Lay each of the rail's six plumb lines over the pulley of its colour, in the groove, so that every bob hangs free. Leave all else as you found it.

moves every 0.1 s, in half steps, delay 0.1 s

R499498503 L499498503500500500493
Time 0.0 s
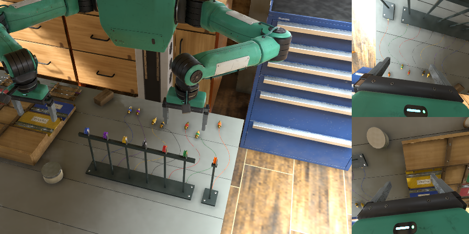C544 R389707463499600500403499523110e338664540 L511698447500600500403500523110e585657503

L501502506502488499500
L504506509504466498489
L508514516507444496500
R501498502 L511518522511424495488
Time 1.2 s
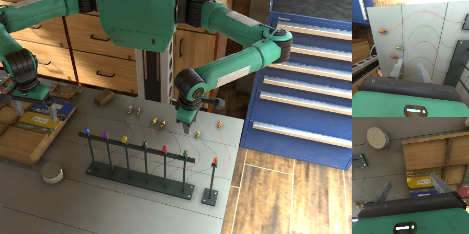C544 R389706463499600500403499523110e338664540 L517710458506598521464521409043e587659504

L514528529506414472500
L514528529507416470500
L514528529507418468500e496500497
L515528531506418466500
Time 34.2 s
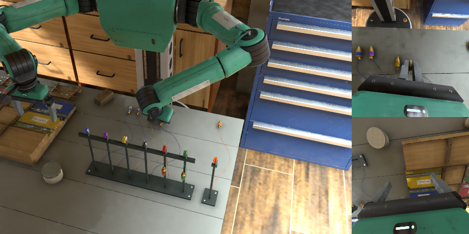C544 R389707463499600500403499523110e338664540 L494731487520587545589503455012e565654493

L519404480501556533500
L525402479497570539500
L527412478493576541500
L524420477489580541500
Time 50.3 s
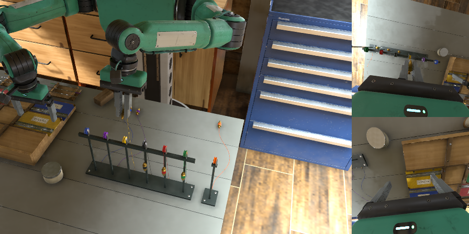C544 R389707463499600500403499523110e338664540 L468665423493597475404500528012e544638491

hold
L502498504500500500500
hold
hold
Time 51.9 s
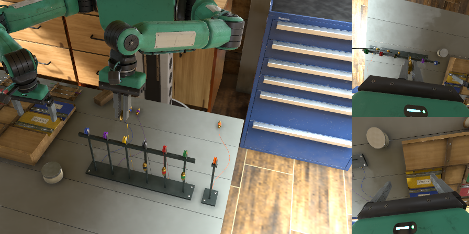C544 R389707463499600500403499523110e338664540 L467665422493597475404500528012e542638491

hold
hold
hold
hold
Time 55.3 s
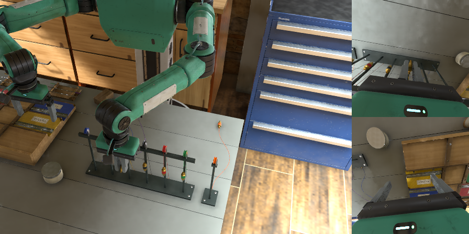C544 R389707463499600500403499523110e338664540 L464710412500600500404500528012e523661485

hold
hold
hold
L502498504500500500516
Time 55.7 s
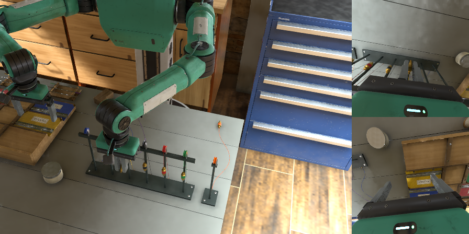C544 R389707463499600500403499523110e338664540 L464710412500600500404500528012e523661485

hold
hold
hold
hold
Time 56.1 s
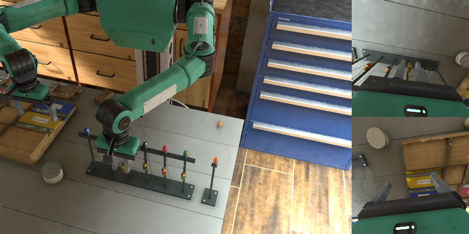C544 R389707463499600500403499523110e338664540 L464710412500600500404500528028e523661485

L502486499498500501500
L500468496496500502500
L498440496495498503500
L499416498492494502500
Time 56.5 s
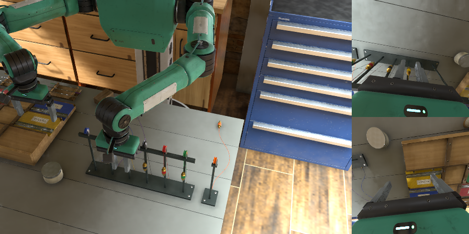C544 R389707463499600500403499523110e338664540 L464707411499600499404500528028e523659486

L505396511493480504500
L511390532497462504500
L518404556503440501500e537448511
L523428578509420500500e549458509
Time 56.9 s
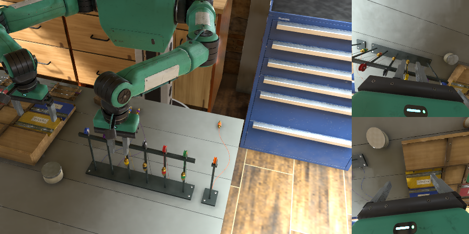C544 R389707463499600500403499523110e338664540 L465687414498600494401499514028e526650487

L523462591514410497500e555480508
L518486596516406497500e552492506
L512504597516408492500
L504514598517408489500
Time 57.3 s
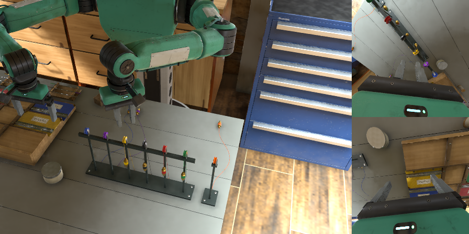C544 R389707463499600500403499523110e338664540 L469677431500600502411501454028e538643489

L498524601518408487500e527484509
L497530602516408483500e520476510
L495534603514408480500
L494540601515408477500
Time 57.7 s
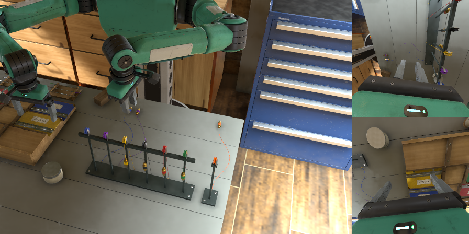C544 R389707463499600500403499523110e338664540 L469682451505599515460515410028e546639491

L496546600514410475500
L497554599513410471500e510500502
L497562599512414470500
L498570597511416468500
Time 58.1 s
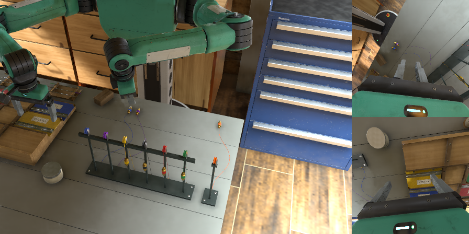C544 R389707463499600500403499523110e338664540 L468691472508596528527525407028e550639492

L498578588509424469500
L499580579507432470500
L499582574507438470500
L499580567506444472500
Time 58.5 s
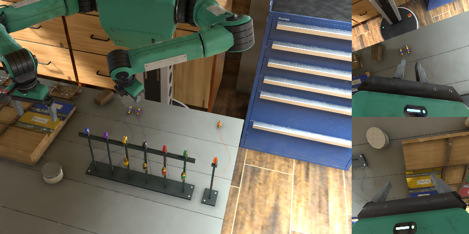C544 R389707463499600500403499523110e338664540 L468707490511591539577518438028e551641492

L499572556506454475500
L500560545504464480500
L500542531502476486500
L503524519501486493500
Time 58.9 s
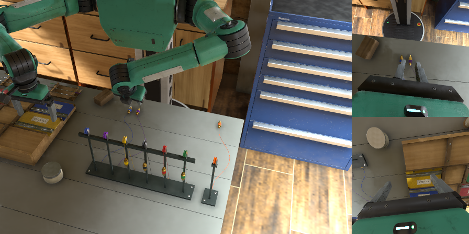C544 R389707463499600500403499523110e338664540 L467723502512587547595503469028e548645490

L500510509501494497500
hold
hold
hold
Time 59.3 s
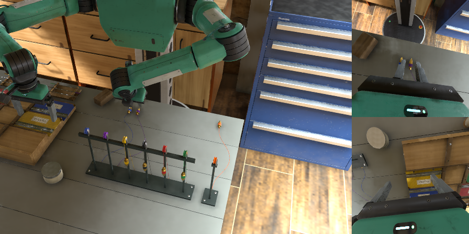C544 R389707463499600500403499523110e338664540 L467726504512587549597500475028e547647489

hold
L503498501
hold
hold
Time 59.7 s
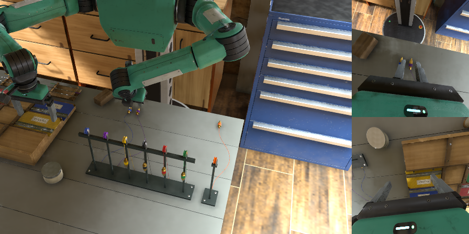C544 R389707463499600500403499523110e338664540 L467726504512587548597500475028e547647489

hold
L504502503
L506514508
L511528513500498500500
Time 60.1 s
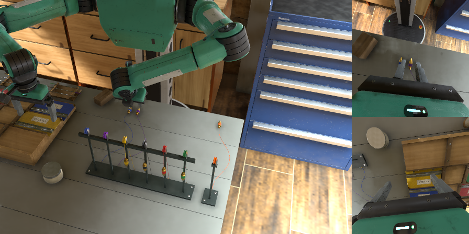C544 R389707463499600500403499523110e338664540 L467726504512587548597500475028e548647489

L510540511
L506544508500498500500
L502532504
L501516502
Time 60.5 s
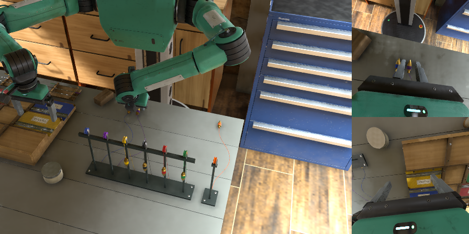C544 R389707463499600500403499523110e338664540 L469734506512587549597500476028e548651488

L501506502
hold
hold
L501498502500500500472
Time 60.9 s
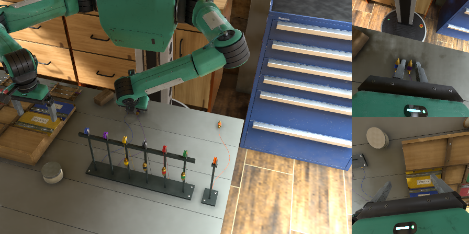C544 R389707463499600500403499523110e338664540 L469737506512587549597500476028e548652488

hold
hold
hold
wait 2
L501482497499504503500
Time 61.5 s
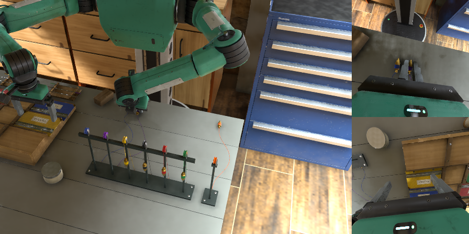C544 R389707463499600500403499523110e338664540 L469737506512586549597500476012e548652488

L502462490499512507500
L504438485500524513500
L506422479501536520500
L512410474498550528500
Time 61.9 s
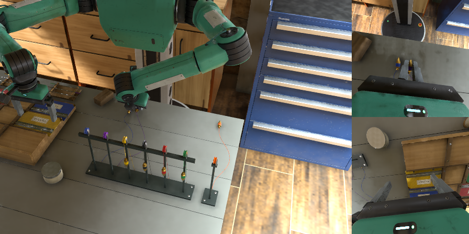C544 R389707463499600500403499523110e338664540 L469730504512587547594505468012e550650489

L516406470493564535500
L519412471490574538500
L518420469486578536500e532480515
L515428463485580534500e527482514
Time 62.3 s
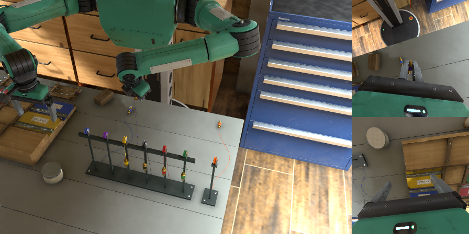C544 R389707463499600500403499523110e338664540 L472711498509592538568522430012e558645492

L510432462482580531500
L504436458483582528500
L500438455483584524500
L493442450483586520500
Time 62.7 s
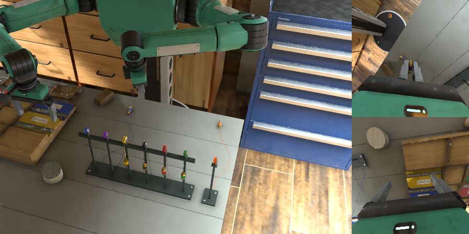C544 R389707463499600500403499523110e338664540 L474696489505597522511521403012e563642495

L488444444482586518500e488492499
L483448439480586514500e480490496
L480448436480588510500e477494494
L475450432479588508500e469496491
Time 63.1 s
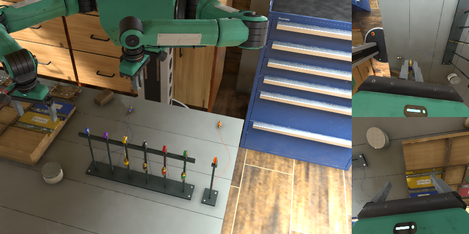C544 R389707463499600500403499523110e338664540 L472685477501600507450506414012e562640495

L470452426480588505500e464494491
L467452418479586502500
L466454412477584498500
L463460402478578495500
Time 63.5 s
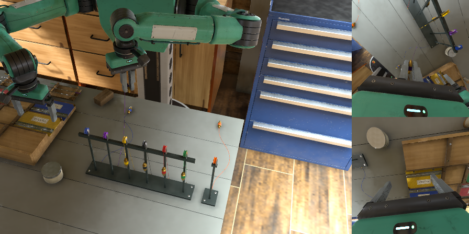C544 R389707463499600500403499523110e338664540 L466674461497600492408495461012e554639493

L461466397479570494500
L462474400481556494500
L467480409484544495500
L473486426489530496500
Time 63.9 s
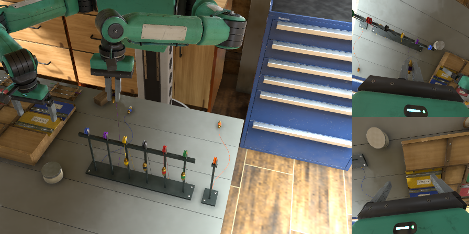C544 R389707463499600500403499523110e338664540 L458667440494598481401496511012e542638491

L482492444492518497500
L489496463495510498500
L493496481496506500500
L499498494498502501500
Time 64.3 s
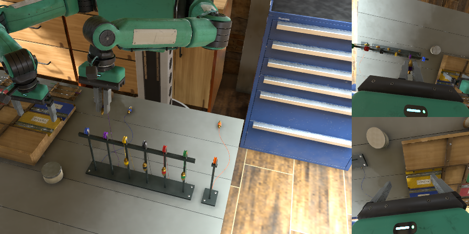C544 R389707463499600500403499523110e338664540 L453665427493597477404500527012e532638490

hold
hold
hold
hold
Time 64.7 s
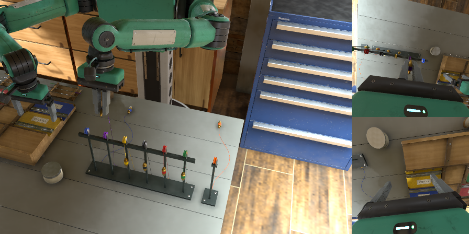C544 R389707463499600500403499523110e338664540 L453665426493597476404500528012e531638490

hold
hold
hold
hold
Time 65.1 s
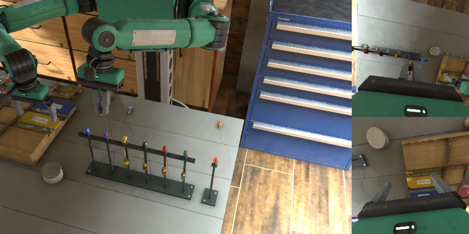C544 R389707463499600500403499523110e338664540 L453665426493597476404500528012e531638490

hold
hold
hold
hold
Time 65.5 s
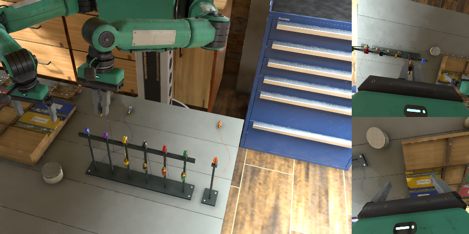C544 R389707463499600500403499523110e338664540 L453665426493597476404500528012e531638490

hold
hold
hold
hold
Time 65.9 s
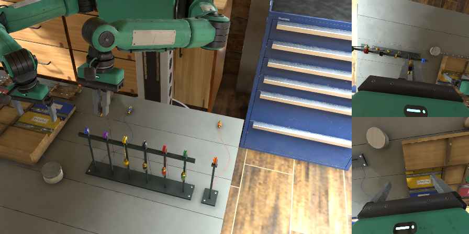C544 R389707463499600500403499523110e338664540 L453665426493597476404500528012e531638490

hold
hold
hold
hold
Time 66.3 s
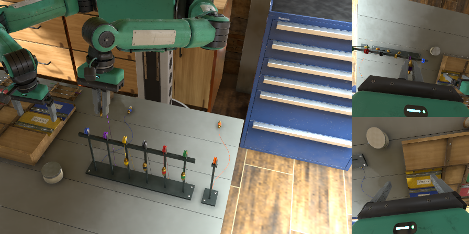C544 R389707463499600500403499523110e338664540 L453665426493597476404500528012e531638490

hold
L497498490
L492500475
L490504467
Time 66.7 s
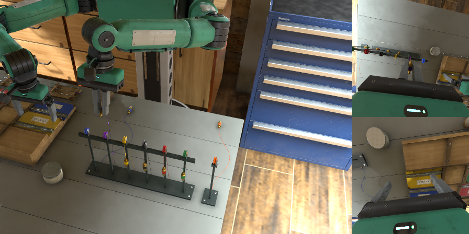C544 R389707463499600500403499523110e338664540 L453665425493597476404500528012e530638490

L490510462498500501500
L489526459496500500500
L488546457496500500500
L489570463500500500500
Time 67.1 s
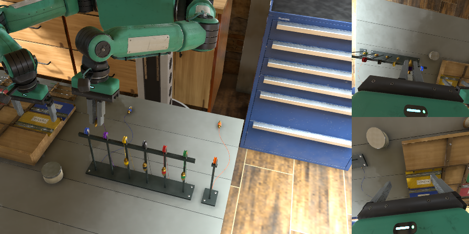C544 R389707463499600500403499523110e338664540 L450668417493597475404500528012e523640490

L491590473504500500500
L498602487508500498500
L502606504513500496500
L507596519520500495500
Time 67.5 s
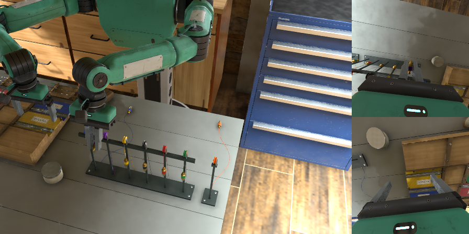C544 R389707463499600500403499523110e338664540 L448686410493597478404500528012e517649488

L509582527523500493500
L510566529523500493500
L508550525519500493500
L507530519512500497500
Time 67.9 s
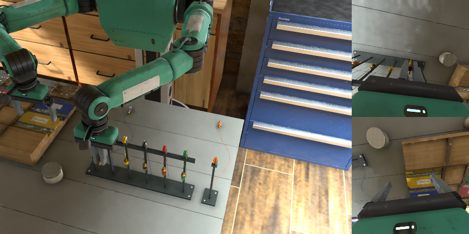C544 R389707463499600500403499523110e338664540 L449705414498600494404500528012e513658487

L506516513506500499500
hold
hold
hold
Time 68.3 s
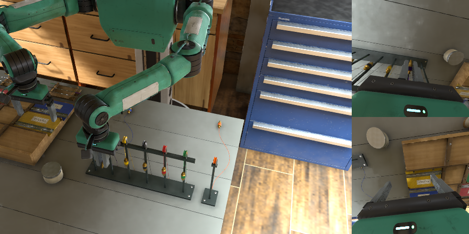C544 R389707463499600500403499523110e338664540 L450710417500600500404500528012e513661486

hold
hold
hold
hold
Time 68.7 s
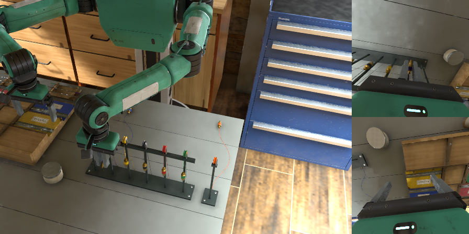C544 R389707463499600500403499523110e338664540 L450710416500600500404500528012e512661486

hold
hold
hold
hold
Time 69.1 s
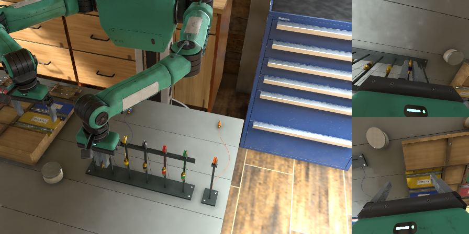C544 R389707463499600500403499523110e338664540 L450709416500600500404500528012e512661486

hold
hold
hold
hold
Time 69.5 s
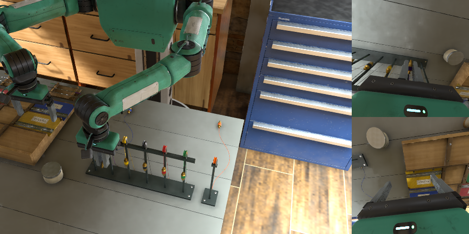C544 R389707463499600500403499523110e338664540 L450709416500600500404500528012e512661486

hold
hold
L503498505500500500518
hold
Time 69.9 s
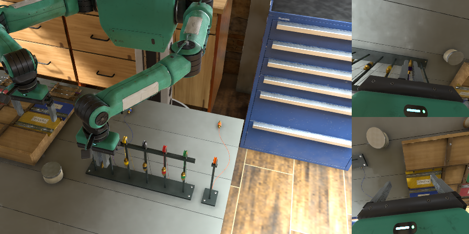C544 R389707463499600500403499523110e338664540 L450709416500600500404500528012e512661486

L504498503
hold
L501496502
L500480500498500501500
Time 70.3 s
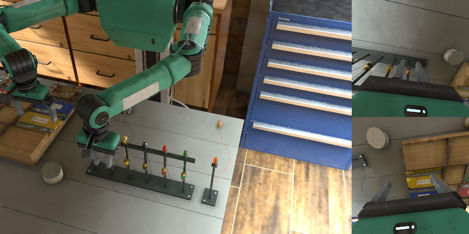C544 R389707463499600500403499523110e338664540 L450709417500600500404500528030e513661486

L500458496494500501500
L503428496492496502500
L504406503493490504500
L507392519495472503500
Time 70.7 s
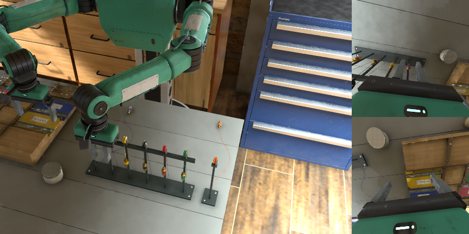C544 R389707463499600500403499523110e338664540 L450699415499600496404500526030e513657487

L513394540499452503500
L520416564505432502500
L525442583512416501500
L523472593514408497500e554482500
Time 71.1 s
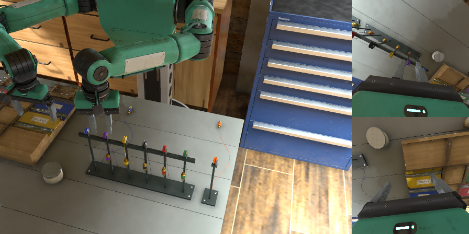C544 R389707463499600500403499523110e338664540 L452680425499600496401499487030e520646488

L520492595517406494500e547490501
L514510596518406491500e539490503
L510520598517406489500e536484505
L507526597517408485500e529488506
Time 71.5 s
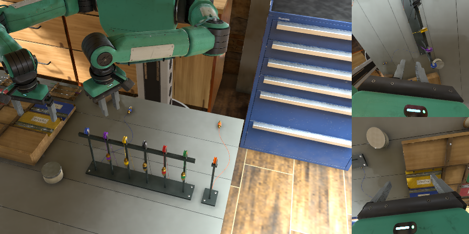C544 R389707463499600500403499523110e338664540 L456679445502600508431507428030e532642489

L506530598516408483500
L504536598516406479500
L503542597515408477500
L505548596514410473500e519502502
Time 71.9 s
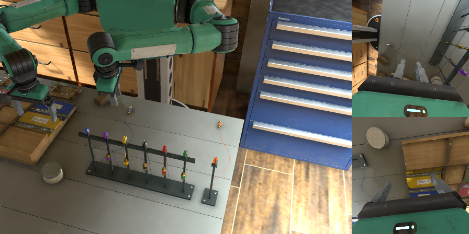C544 R389707463499600500403499523110e338664540 L457685464506598521492522403030e539640490

L507556597515410471500e516502501
L506564595514414469500e513506500
L506574590511416468500
L506580584509424469500
